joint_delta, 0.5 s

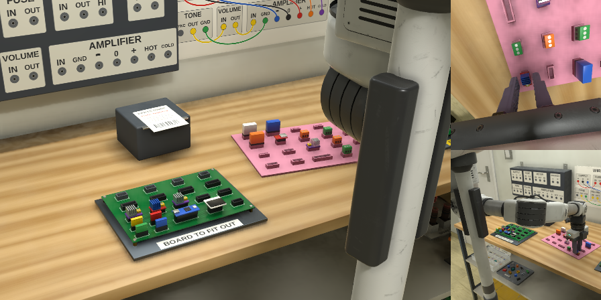R joints 107 96 -106 104 -88 73 -70, 509 -415 33, 0 0 -100, 91 -41 0, 24. Torso joints 611. Base. Camera -144 604 628, 64 -61 -47, -68 -73 2

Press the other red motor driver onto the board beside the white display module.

R500498497499497498500476 B500500500
